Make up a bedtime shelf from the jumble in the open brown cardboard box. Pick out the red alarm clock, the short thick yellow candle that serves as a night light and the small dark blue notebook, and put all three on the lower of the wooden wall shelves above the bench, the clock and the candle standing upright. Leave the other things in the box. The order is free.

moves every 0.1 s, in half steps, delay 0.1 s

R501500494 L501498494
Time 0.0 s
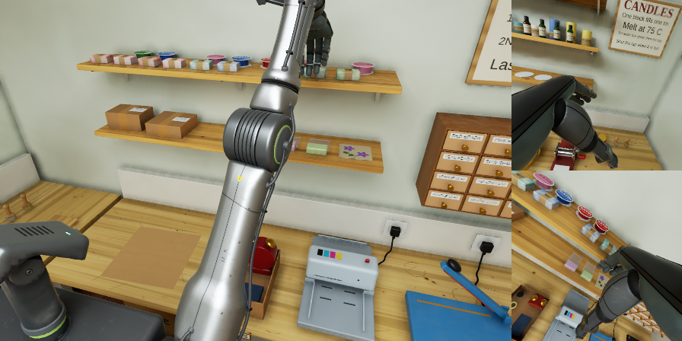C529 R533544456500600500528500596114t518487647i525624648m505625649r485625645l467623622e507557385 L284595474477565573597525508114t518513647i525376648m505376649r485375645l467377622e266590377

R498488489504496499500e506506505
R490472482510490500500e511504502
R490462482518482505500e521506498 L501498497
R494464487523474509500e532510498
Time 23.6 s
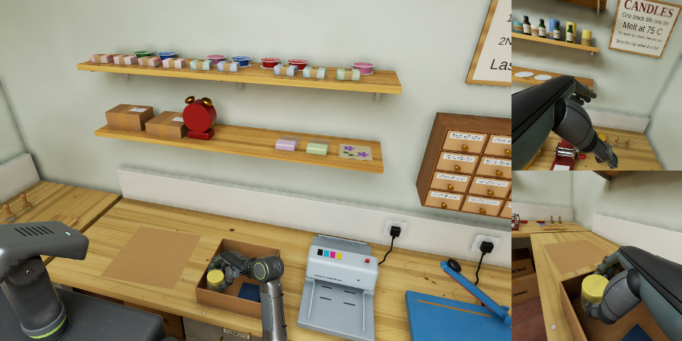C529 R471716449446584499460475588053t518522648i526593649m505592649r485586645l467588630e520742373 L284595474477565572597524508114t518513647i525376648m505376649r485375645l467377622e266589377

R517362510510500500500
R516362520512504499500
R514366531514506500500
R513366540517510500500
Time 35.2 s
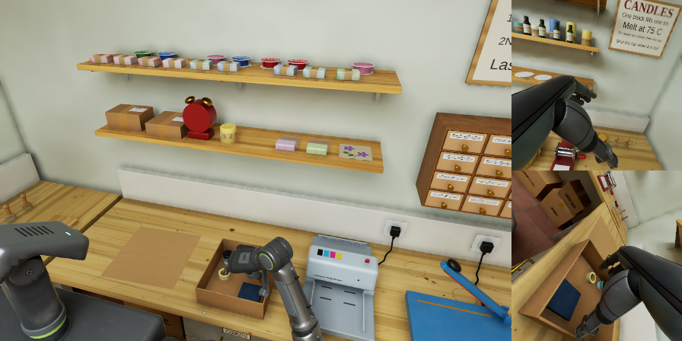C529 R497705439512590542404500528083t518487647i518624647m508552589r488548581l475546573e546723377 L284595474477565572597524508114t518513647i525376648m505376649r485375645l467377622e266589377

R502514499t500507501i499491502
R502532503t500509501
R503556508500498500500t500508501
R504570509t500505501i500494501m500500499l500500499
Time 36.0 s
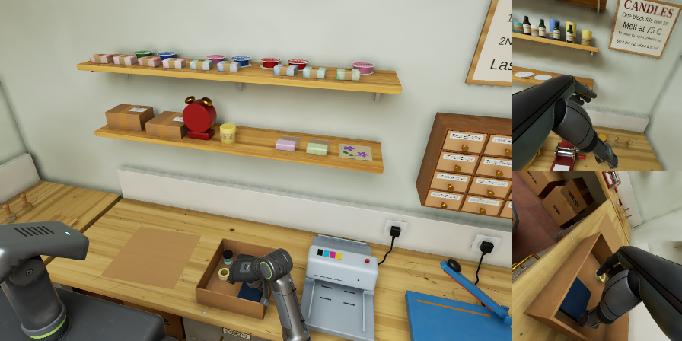C529 R498718442512590542404500527057t518504649i518605651m507552587r488548577l475547569e537734370 L284595474477565572597524508114t518513647i525376648m505376649r485375645l467377622e266589377

R501554502t500494499
R501546502
R502534499i500502499
R502526499
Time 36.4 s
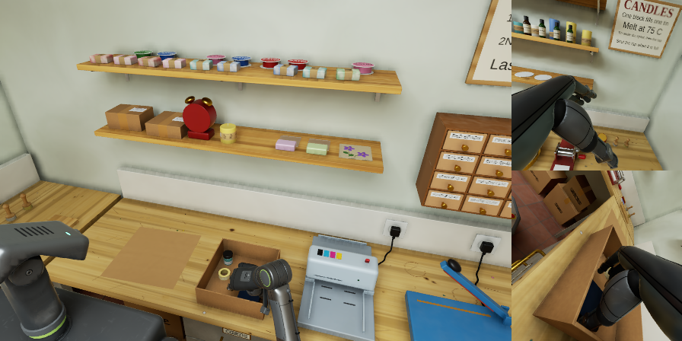C529 R498728442512590542404500527068t518497648i518614650m507552589r488548579l474547571e531740364 L284595474477565572597524508114t518513647i525376648m505376649r485375645l467377622e266589377

hold
R502508499
hold
hold
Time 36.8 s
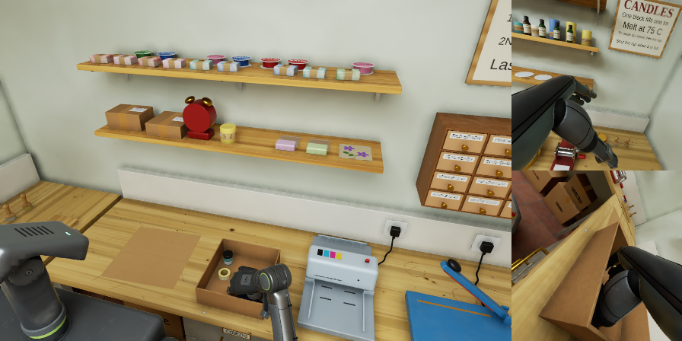C529 R498732443512590542404500527068t518497648i518614649m507552589r488548579l474547571e529742362 L284595474477565572597524508114t518513647i525376648m505376649r485375645l467377622e266589377

hold
Rt500501500i500498500
Rt500505500i500495500
Ri500495500
Rt500504500i500495500
Rt500505500i500495500
Ri500494500
Rt500505500i500494500
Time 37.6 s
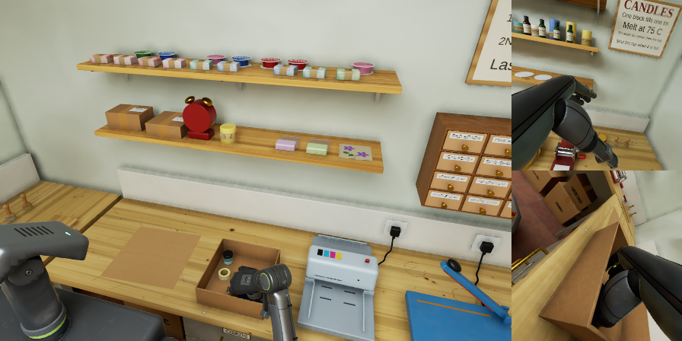C529 R498732443512590542404500527060t518502648i518608649m507552589r488548579l474547571e529742362 L284595474477565572597524508114t518513647i525376648m505376649r485375645l467377622e266589377

Rt500505500i500494500
Rt500505500i500494500
Rt500505500i500494500
Rt501505500i501494500
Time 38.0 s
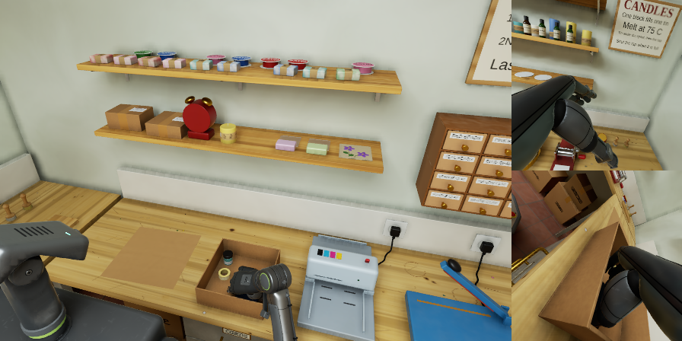C529 R498732443512590542404500527052t517507648i517602649m507552589r488548579l474547571e529742362 L284595474477565572597524508114t518513647i525376648m505376649r485375645l467377622e266589377

Rt501507500i501492500m500500499r500500499l500500499
Rt502524499i503476498m500500497r500500497l500500497
Rt503540494i504461493m500500496r500500496l501500497
Rt503544492i504457490m500500496l501501497
Rt504545490i505456489m500500496r500500497l501501497
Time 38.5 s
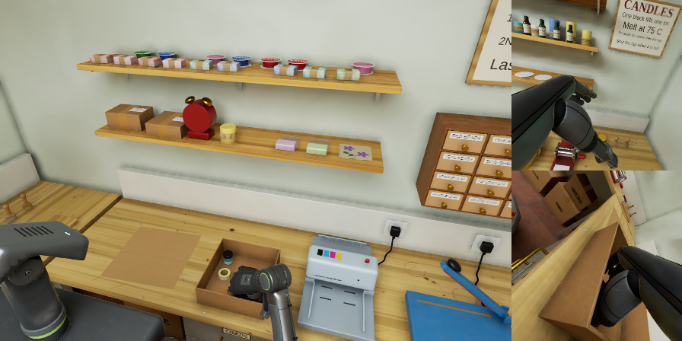C529 R498732443512590542404500527047t518510648i518598649m507552586r488548576l474547569e529742362 L284595474477565572597524508114t518513647i525376648m505376649r485375645l467377622e266589377

Rt504545490m500500496r500500497l501501497
Rm500500496r500500497l500501497
Rm500500496r500501497l500500497
Rm500500496r500501497l500500497
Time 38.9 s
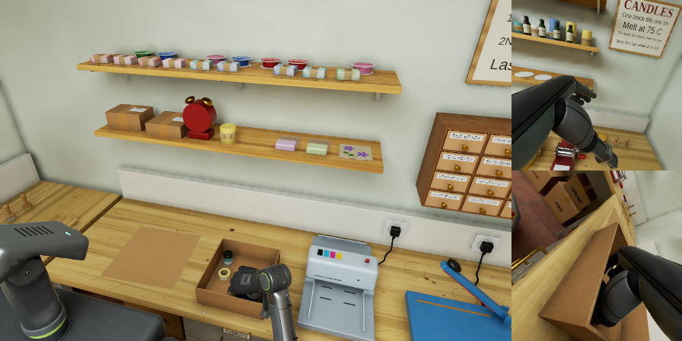C529 R498732443512590542404500527045t518512648i519598649m507552581r488548573l475548565e529742362 L284595474477565572597525508114t518513647i525376648m505376649r485375645l467377622e266589377

hold
R502488496m500501497r500501497l500501498
R501466497
R499434498502500499500
